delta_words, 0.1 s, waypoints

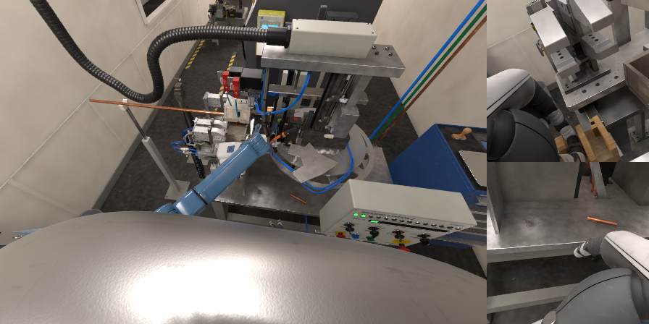R 92 1076 238, -37 91 20, 63 8 77, 136, tips 86 -28 159, 33 175 164, 6 212 151, -14 54 83, -30 53 77. L -66 825 589, 0 97 23, 99 4 -16, 9, tips 22 -45 176, 22 -88 178, 10 -64 89, -14 -61 79, -31 -59 72. Camera 1801, 0 82 57, 100 0 0

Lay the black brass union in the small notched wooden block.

R right 0 tipaway 0t500500500i500500500m500501500r500499500l501500500 L down 3 tipaway 0 close 9t501493499i501508498m500500500r500501500l501501502
